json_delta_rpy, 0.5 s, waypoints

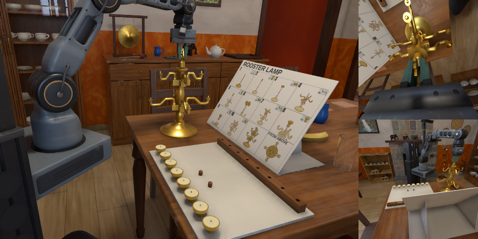R 538 -173 1096, 0 -1 -100, -62 79 0, 12. Base. Camera -406 -669 1211, 83 44 -35, 48 -88 4

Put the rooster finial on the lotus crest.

{"arm": {"position": {"x": -0.1, "y": -0.1, "z": -0.2}, "rotation": {"roll": 0.9, "pitch": 0.1, "yaw": -44.1}, "grip": 0.55}}
